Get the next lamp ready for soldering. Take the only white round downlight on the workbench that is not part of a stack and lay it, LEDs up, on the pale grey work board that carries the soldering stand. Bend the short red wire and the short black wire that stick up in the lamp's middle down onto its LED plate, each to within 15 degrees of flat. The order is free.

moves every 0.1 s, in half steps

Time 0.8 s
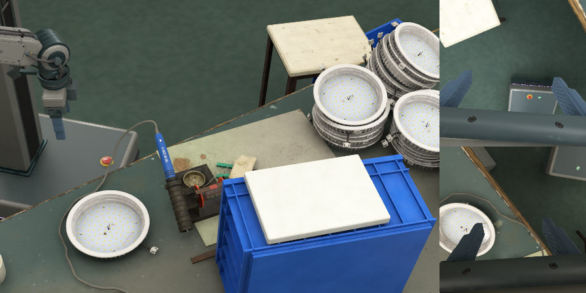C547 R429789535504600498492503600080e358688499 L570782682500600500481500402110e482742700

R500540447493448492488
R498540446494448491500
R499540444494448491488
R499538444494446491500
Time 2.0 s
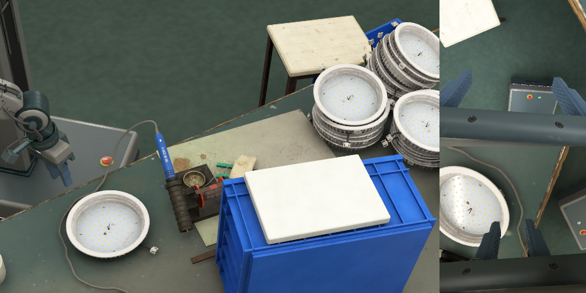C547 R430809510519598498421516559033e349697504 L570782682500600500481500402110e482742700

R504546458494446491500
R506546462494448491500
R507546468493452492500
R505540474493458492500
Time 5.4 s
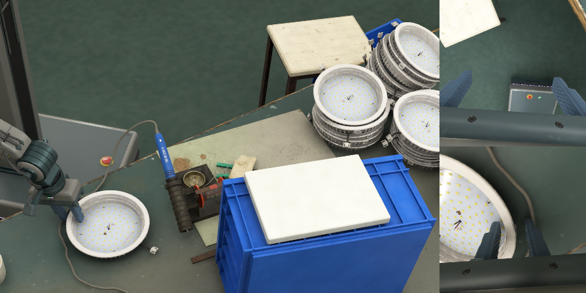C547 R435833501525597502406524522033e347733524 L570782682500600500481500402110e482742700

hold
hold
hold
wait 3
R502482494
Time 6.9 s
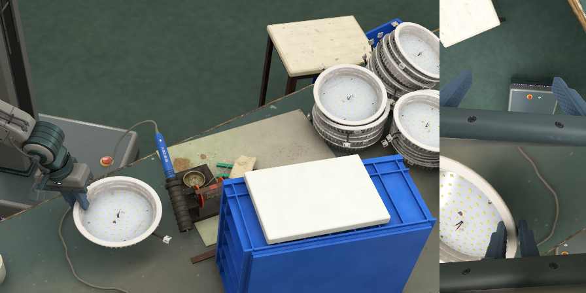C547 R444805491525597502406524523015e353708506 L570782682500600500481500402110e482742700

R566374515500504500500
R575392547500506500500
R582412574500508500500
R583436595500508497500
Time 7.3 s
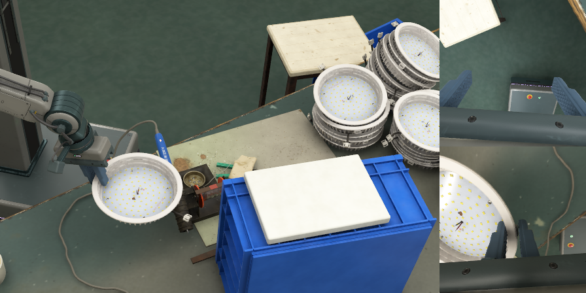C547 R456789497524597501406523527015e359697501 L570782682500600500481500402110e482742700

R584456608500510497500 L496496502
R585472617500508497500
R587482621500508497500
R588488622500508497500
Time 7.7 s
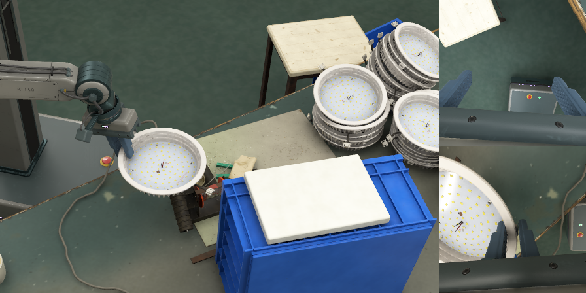C547 R469785514525597500408523531015e363724512 L570782682500600500481500402110e482742700

R590492623500508497500
R590496623500508497500
R588496622500508497500
R590498620500508497500
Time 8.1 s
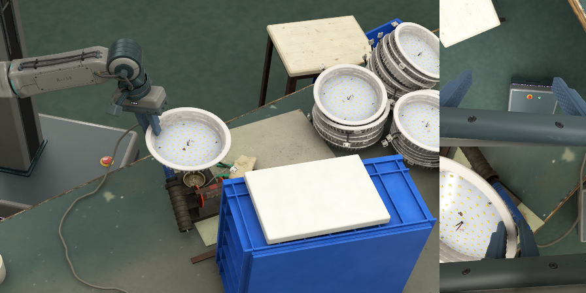C547 R483785533525597499410524535015e379751533 L570782682500600500481500402110e482742700

R591496619500508497500
R593496615500508500500
R594496614500506500500
R597494613500506500500
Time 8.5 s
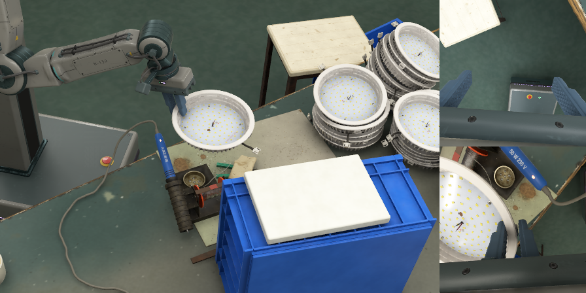C547 R497786550525597498411523539015e398766558 L570782682500600500481500402110e482742699

R597492613500506497500
R600490610500508497500
R601490609
R603488605500506497500
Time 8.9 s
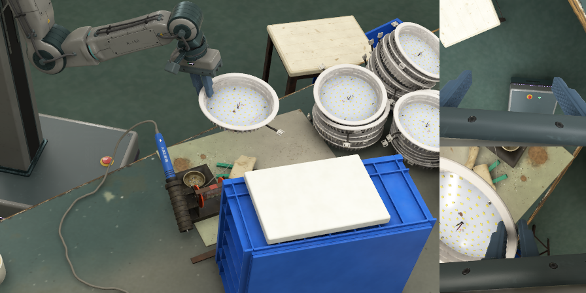C547 R513785567525597497413523543015e416768581 L570782682500600500481500402110e482742700

R603488603500506497500
R598488596500506497500
R591488589498506499500
R576490575498506499500
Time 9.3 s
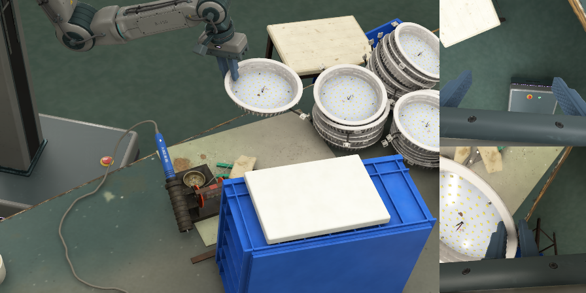C547 R529784581524597496414524546015e430764598 L570782682500600500481500402110e482742700

R558494559
R537496538
hold
hold
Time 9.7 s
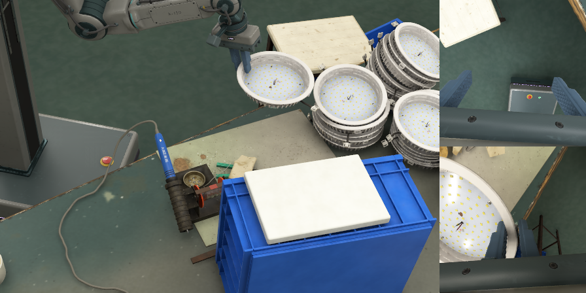C547 R535784587524597495415524547015e437760605 L570782682500600500481500402110e482742700

R499496502
R497496500500500497500
hold
hold
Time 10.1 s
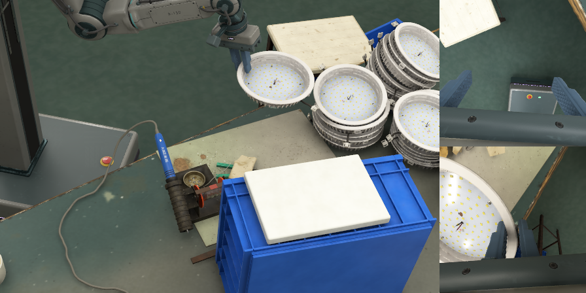C547 R535784588525597495415524547015e437760605 L570782682500600500481500402110e482742700

hold
R497502500e504504498 L497502500e504502501
R498512499e504516498 L497514500e504514501
R498528499e504530498 L497530500e504528501
R498544499e502544497 L497546500e503542500
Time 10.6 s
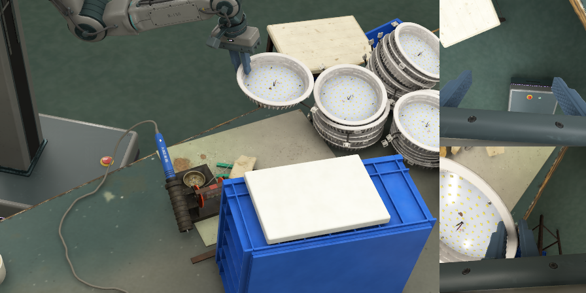C547 R535786588525597495415524547015e436762605 L570784682500600500481500402110e482744700

R498558499e501552498 L497560500e503550500
R497562500e501556498 L497562500e503554500
R497562500e501558498 L497562500e503554500
R497558500e501558498 L498558499e503554500
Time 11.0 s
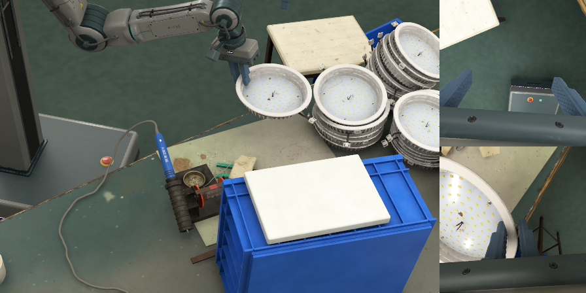C547 R535796588525597495415524547015e436771605 L570794682500600500481500402110e482753700

R497556500e504558498 L497556500e504554498
R497556500e504558498 L498556499e504554498
R497556500e504558498 L497556500e504554498
R498552499e504556498 L498554499e504554498
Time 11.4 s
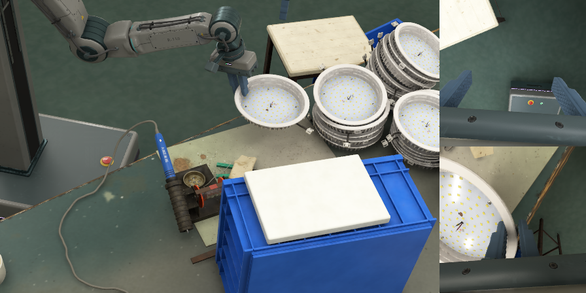C547 R535805588525597496415524547015e436780605 L570803682500600500481500402110e482762700

R498550499e504556498 L497552500e503554500
R498552499e504556498 L497554500e503554500
R497552500e504556498 L497552500e503554500
R497552500e504556498 L497554500e503554500
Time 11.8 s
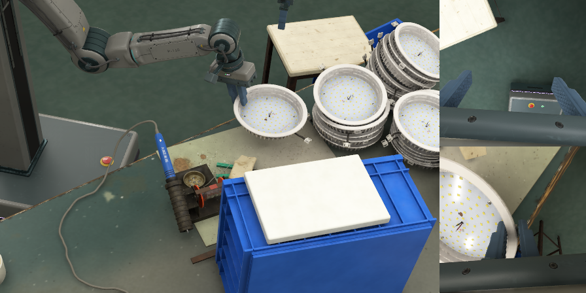C547 R535814587525597495415524547015e436789605 L570812682500600500481500402110e482771700

R497552500e504556498 L497552500e503554500
R497552500e504556498 L497554500e503554500
R497548500e506556499 L497548500e506554499
R497538500e508552499 L497540500e506550499
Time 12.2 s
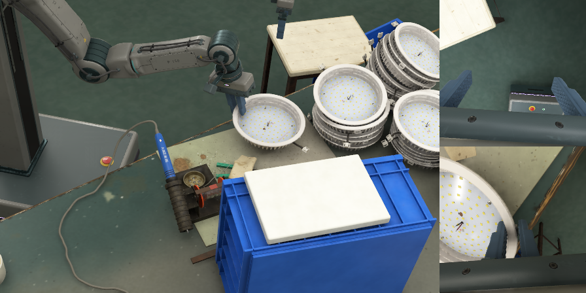C547 R535823588525597496415524547015e436798605 L570821682500600500481500402110e482780700

R500524500e507536498 L498524499e506534499
R500510500
hold
hold
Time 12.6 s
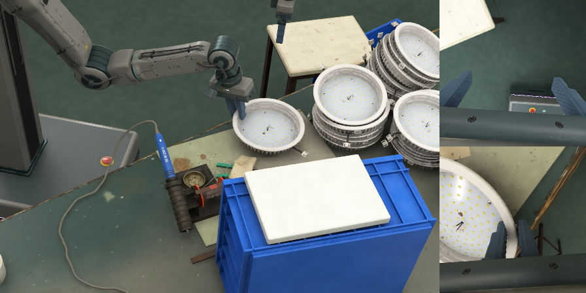C547 R535826588525597496415524547015e437802605 L570824682500600500481500402110e482784700

hold
hold
hold
R501500498500502497500
R505502496
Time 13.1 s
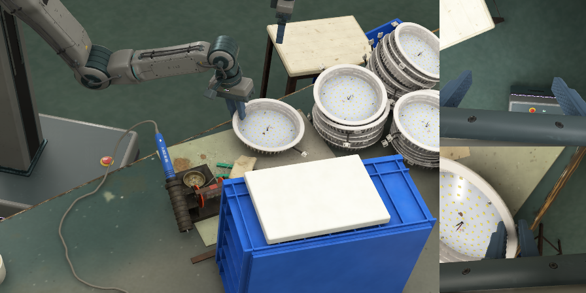C547 R535826588525597495415524547015e437802605 L570824682500600500481500402110e482784699

R508504496
R509506494
R509506494498502499500
R510506493
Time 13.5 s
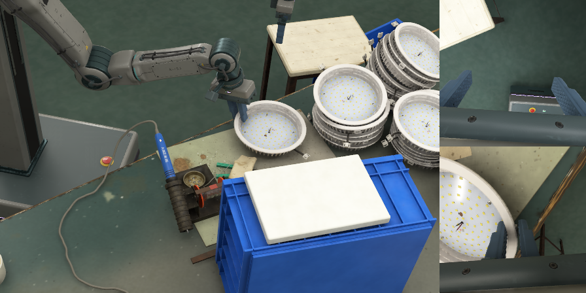C547 R537828587525597495416524548015e437802604 L570824682500600500481500402110e482784699

R510504493500504497500
R512504494
R511506496498502496500
R511506496
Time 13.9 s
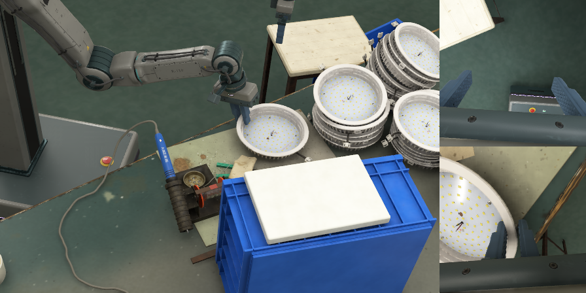C547 R539829586526597495417525549015e438801603 L570824682500600500481500402110e482784699

R511506496498502496500
R511504496
R509506494
R506506495498502499500
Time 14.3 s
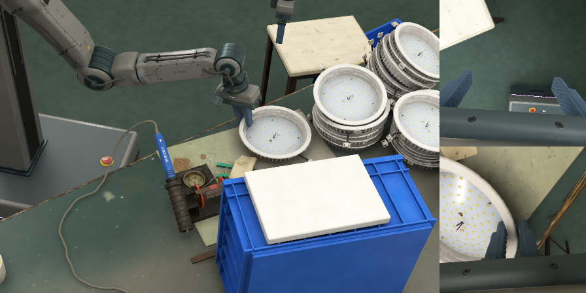C547 R541831585527596494417526550015e439801602 L570824682500600500481500402110e482784699

R502508497
R500510500
R499512502
R497512500
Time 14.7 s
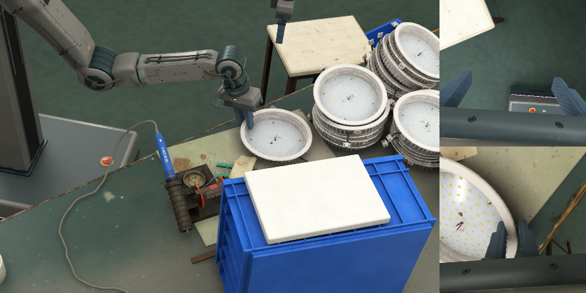C547 R541832585527596493418526550015e439801602 L570824682500600500481500402110e482784699

R497496500
hold
hold
hold
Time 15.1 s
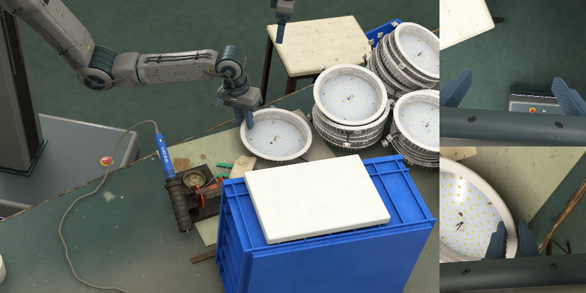C547 R541832585526596493417526550015e439801602 L570824682500600500481500402110e482784699

hold
hold
R498496499500500500513
hold
hold
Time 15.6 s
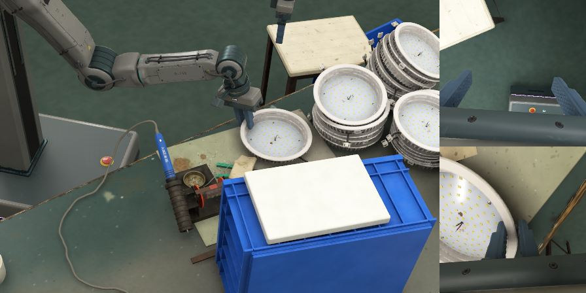C547 R541832585526596493417526550016e440801602 L570824682500600500481500402110e482784699

hold
hold
hold
R497492500500498500500
R494470501500494500500
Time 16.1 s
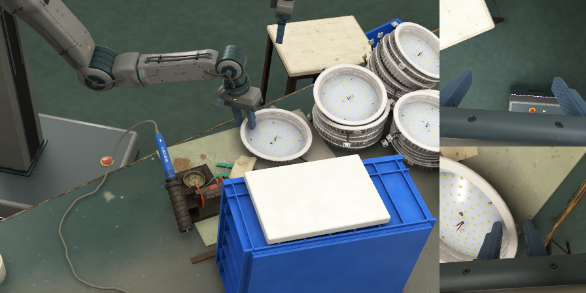C547 R541832585526596493417526550028e440801602 L570824682500600500481500402110e482784699

R496448499499486502500
R501436496499474504500
R509438492497462508500
R516450485496454509500
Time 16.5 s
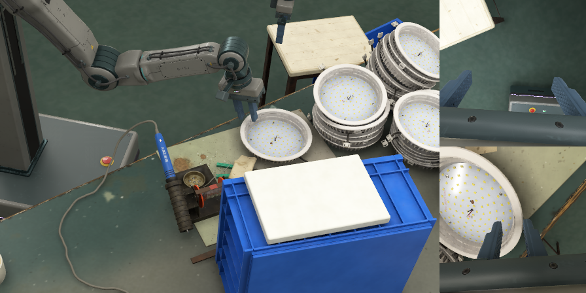C547 R542823584525597496411524537028e442799601 L570824682500600500481500402110e482784699

R523462482494450511496
R526472482494450511500
R529478482494448511489
R528484483496448509500
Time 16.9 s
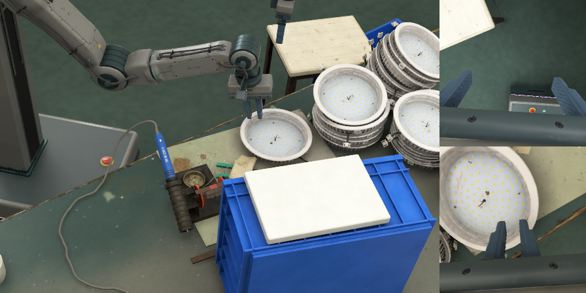C547 R546819581519598499403519511017e449794596 L570824682500600500481500402110e482784699

R529488482496448509493
R529494482496448509500
R530498483496448509496
R529500484496448509500
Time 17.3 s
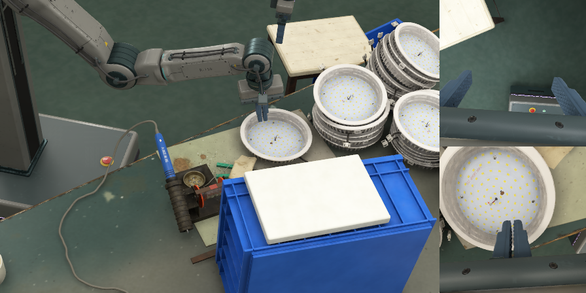C547 R551819579514599501402514483003e456789592 L570824682500600500481500402110e482784699

R529502484496448509495
R528504483494448511500
R528508483494448511500
R526510485494448511500
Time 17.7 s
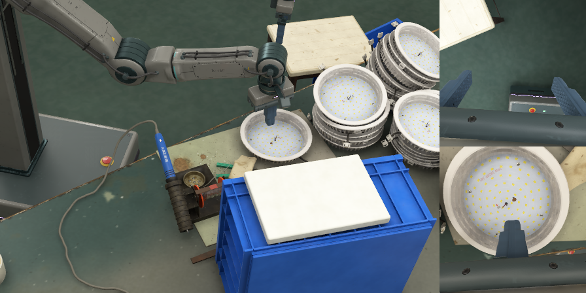C547 R556820576508600502410508456000e462782589 L570824682500600500481500402110e482784699

R524512485496450509500
R521514488496452509500
R514516491497456508500
R509516494497464508500
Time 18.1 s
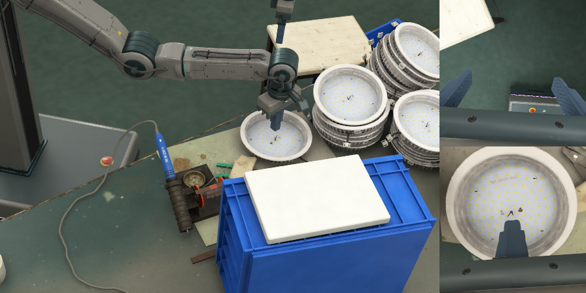C547 R559823574502600501424502435000e468775587 L570824682500600500481500402110e482784699

R505514496496472505500
R501510498
hold
R497500500500496500500
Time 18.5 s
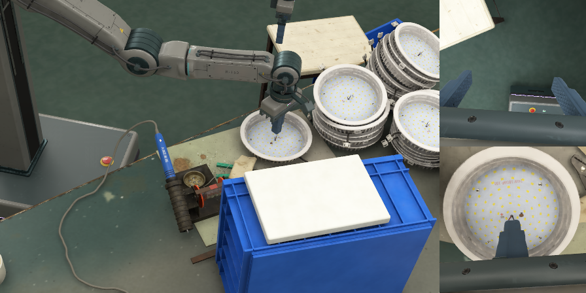C547 R560825574500600500431500428000e470772587 L570824682500600500481500402110e482784699

hold
R497496500
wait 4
R497498498
hold
hold
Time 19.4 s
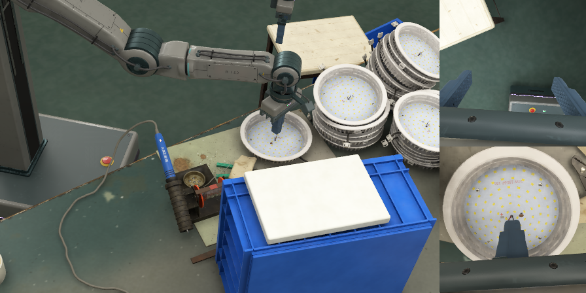C547 R560825574500600500431500428000e470772587 L570824682500600500481500402110e482784700

R497496500
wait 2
R494504495
R492512491
R490520490
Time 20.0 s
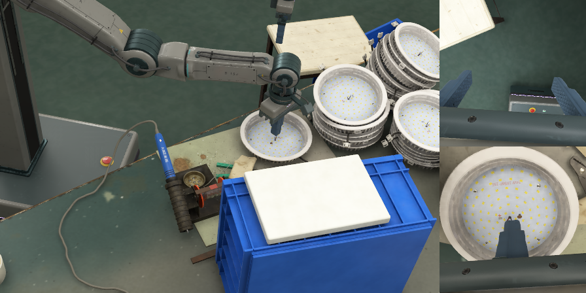C547 R559826573500600500431500428000e469773586 L570824682500600500481500402110e482784699

R492520494
R494518495
R494514498
R494510495
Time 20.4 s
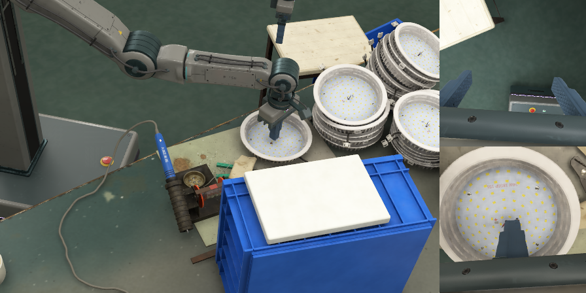C547 R559829572500600500431500428000e469774586 L570824682500600500481500402110e482784699

R492506494
R490506493
R490508493
R492512494
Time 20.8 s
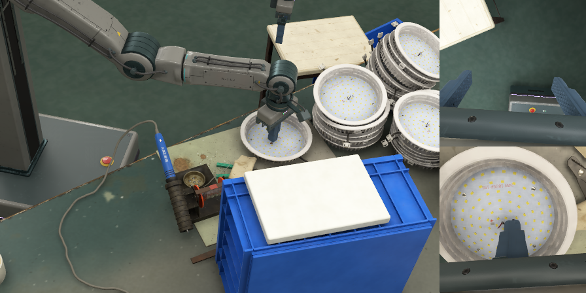C547 R558830571500600500431500428000e468774585 L570824682500600500481500402110e482784699

R494514498
R496514499
R499512502
R499508502
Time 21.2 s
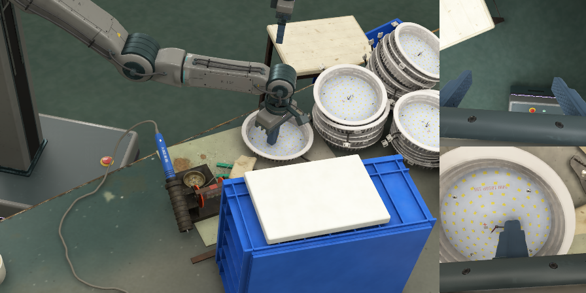C547 R557833571500600500431500428000e467775585 L570824682500600500481500402110e482784699

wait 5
R497500500
hold
hold
R499488502
R499474504
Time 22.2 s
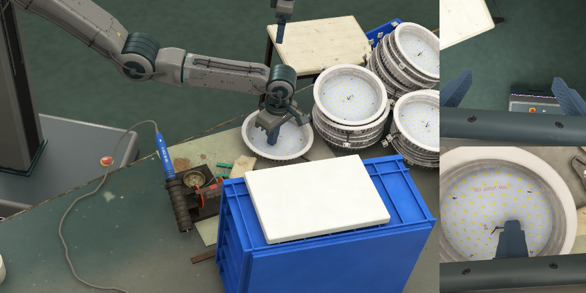C547 R558833571500600500431500428000e468775585 L570824682500600500481500402110e482784699

R506464509501500498500
R512460517
R518470523
R522482527
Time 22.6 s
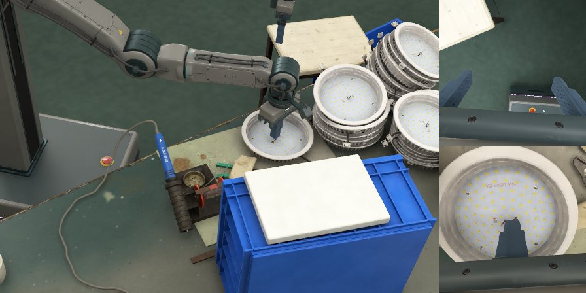C547 R560828573500600500431501428000e469773586 L570824682500600500481500402110e482784699

R519498522
R512506514
R504512508
R501510506
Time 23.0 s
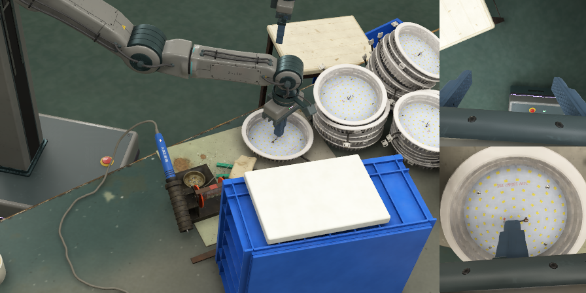C547 R562829576500600500431501428000e471770587 L570824682500600500481500402110e482784699

R501506506
R501506506
R501508506
R502510504
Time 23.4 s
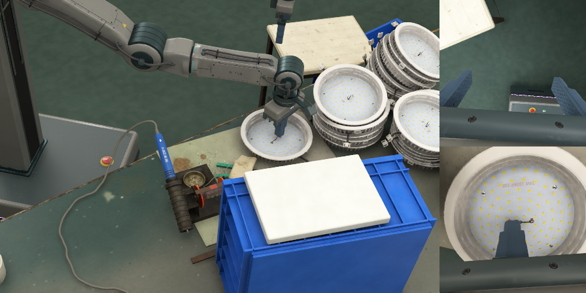C547 R563831577500600500431501428000e472769588 L570824682500600500481500402110e482784699

R502510504
R500508503
R499510502
R496510499
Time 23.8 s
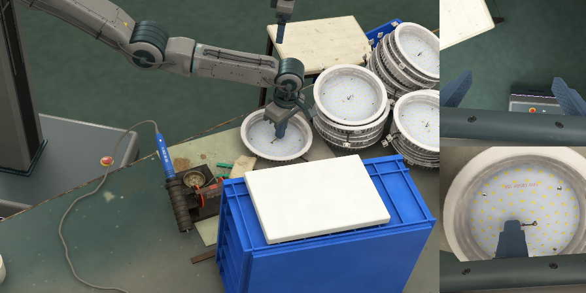C547 R563833577500600500431501428000e473767588 L570824682500600500481500402110e482784699

R496508499
hold
hold
hold
R493478500
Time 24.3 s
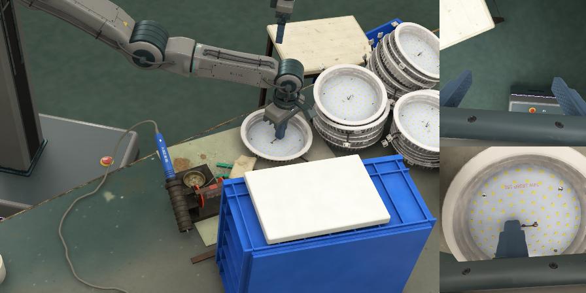C547 R563833577501600500431501428000e473767588 L570824682500600500481500402110e482784699

R490452500498500499540
R482418501499500492540
R466394505498500486540
R451388505497500480540
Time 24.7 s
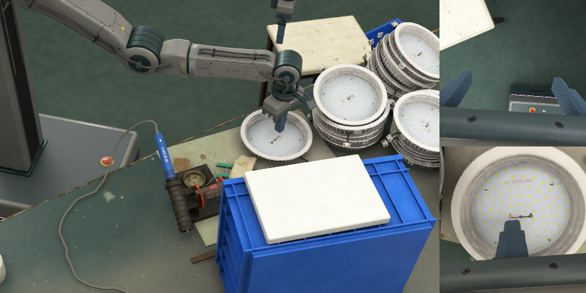C547 R562824577504600500431503428000e469773589 L570824682500600500481500402110e482784699

R442392507497500478540
R445408506498500479540
R455426506499500482540
R469452504500500490540
